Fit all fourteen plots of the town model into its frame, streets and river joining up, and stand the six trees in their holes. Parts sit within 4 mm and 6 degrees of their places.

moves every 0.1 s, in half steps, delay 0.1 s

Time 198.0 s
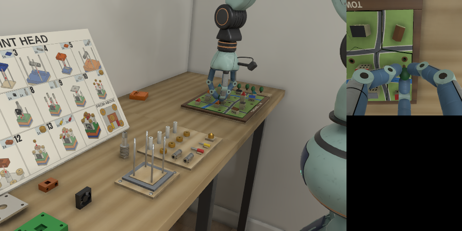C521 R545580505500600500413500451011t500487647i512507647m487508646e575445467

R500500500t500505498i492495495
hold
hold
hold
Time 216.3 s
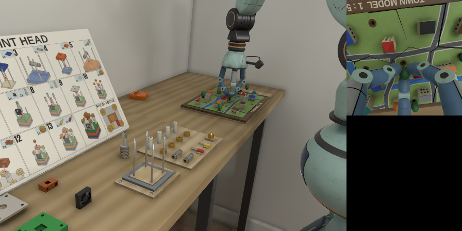C521 R558582527499600495409497458011t500486646i513507647m489507646e580451481

R500510500
R500510500
R500510500
R500508500
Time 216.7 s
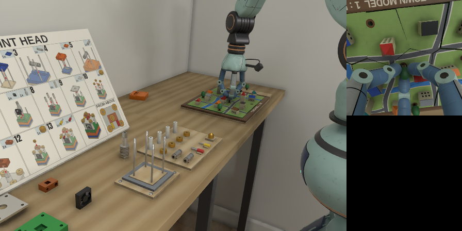C521 R558584527499600495409497458011t500486646i513507647m489507646e579452482

R500508500
R498510501
R498508501
hold
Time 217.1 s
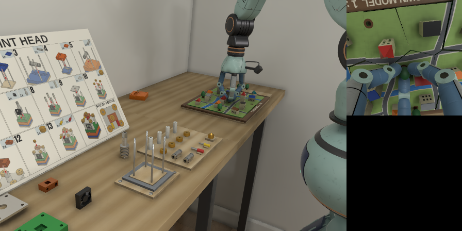C521 R557586527499600495409497458011t500486646i513507647m489506646e578453483

hold
Rt500503499i496498498m504498498
Rt500501500i499500500m501500500
Rt500498500i502501500m498501500
Rt500496500i503502500m497502500
Rt500493500i505503500m494503500
hold
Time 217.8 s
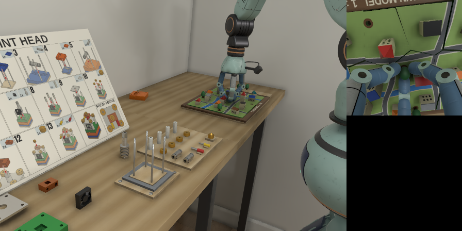C521 R557586528499600495409497458017t500483647i515508647m486508646e578453483

Rt500497500
Ri501501500
R500492500
R500476500
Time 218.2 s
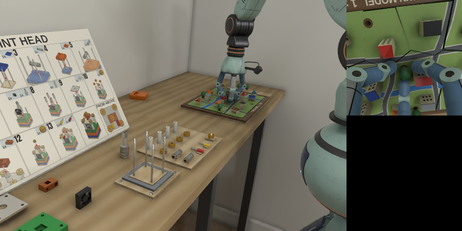C521 R557586527499600495409497458026t500479647i519510647m482510647e579453483

R506460511500502500500
R518452532500508500500
R532458559502514499500
R546478584502520499500
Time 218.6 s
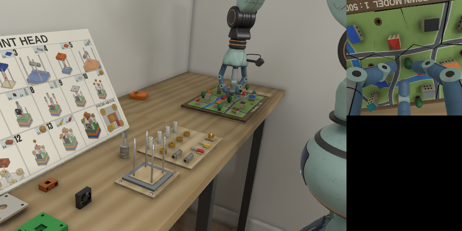C521 R560577532499600496407497462026t500479647i519511647m482510647e583450482

R551494598502526499500
R552500602503528497500
R554500601506528498500
R554500601504528499500
